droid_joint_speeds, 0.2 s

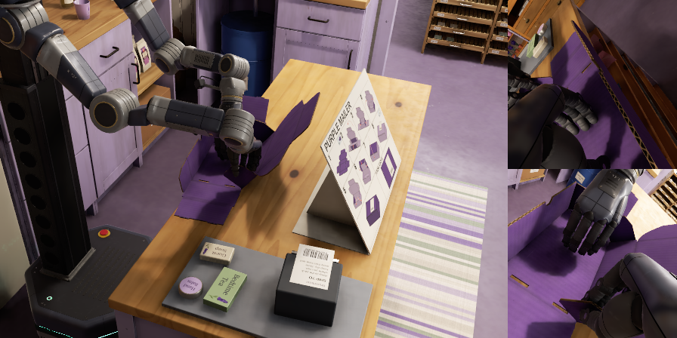R joints 7 62 -16 29 52 -96 -95, 596 -120 964, -3 2 -100, -14 99 3, 0, tips 16 38 124, 21 50 126, 4 51 125, -13 51 122, -28 49 110. L joints 15 34 -41 74 51 -74 -66, 516 16 918, 17 -1 -99, -7 100 -2, 41, tips 14 -19 124, 20 -76 125, 4 -74 125, -12 -76 122, -27 -78 109. Torso joints 687. Base. Camera 983 -1215 1810, -24 77 -59, 94 33 4

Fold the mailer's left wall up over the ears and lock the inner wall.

[0.00, 0.00, 0.00, 0.01, 0.00, 0.00, 0.00, 1.00, 0.000, 0.000, 0.000, 0.000, 0.000, 0.000, 0.000, 0.000, 0.000, 0.000, 0.000, 0.000, 0.000, 0.000, 0.000, 0.00, 0.00, 0.00, 0.00, 0.00, 0.00, 0.00, 0.61, -0.004, 0.011, 0.001, 0.000, 0.000, 0.000, 0.000, 0.000, 0.000, 0.000, 0.000, 0.000, 0.000, 0.000, 0.000, 0.000, 0.000, 0.000, 0.00]
